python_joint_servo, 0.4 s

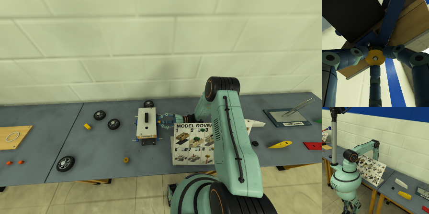R joints 9 65 105 81 91 163, 425 178 128, 0 100 0, -39 0 92, 26, tips 0 -21 147, 18 11 146, -18 10 146. Torso joints 322. Base. Camera 43 205 767, 62 -4 -78, -7 -100 0
arm.servo_j([0.164, 1.138, 1.837, 1.414, 1.596, 2.843])
arm.gripper.move(0.026)
arm.move_thumb(0.000, -0.021, 0.147)
arm.move_index(0.018, 0.011, 0.146)
arm.move_middle(-0.018, 0.010, 0.146)
torso.move(0.322)
base.move(0.000, 0.000, 0.000)

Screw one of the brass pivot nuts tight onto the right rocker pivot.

arm.servo_j([0.166, 1.140, 1.833, 1.412, 1.599, 2.840])
arm.gripper.move(0.035)
arm.move_thumb(0.000, -0.027, 0.147)
arm.move_index(0.023, 0.014, 0.147)
arm.move_middle(-0.023, 0.013, 0.147)
